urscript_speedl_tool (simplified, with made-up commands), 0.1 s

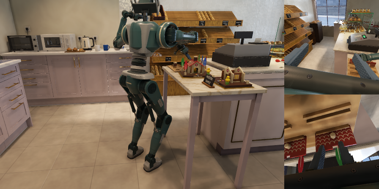R 481 273 1866, 63 77 7, -10 -1 100, 34. L 32 -127 1987, 93 12 33, 30 24 -92, 110. Base. Camera 1226, 0 34 94, 100 1 0

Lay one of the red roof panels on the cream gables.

right: speedl(in_tool([0.004, 0.010, 0.005, 0.00, 0.00, -0.03]), a=5)
right: rq_move(177)
left: speedl(in_tool([0.000, 0.000, 0.000, 0.00, 0.00, 0.00]), a=5)
left: rq_move(0)
set_base([0.000, 0.000, 0.00])
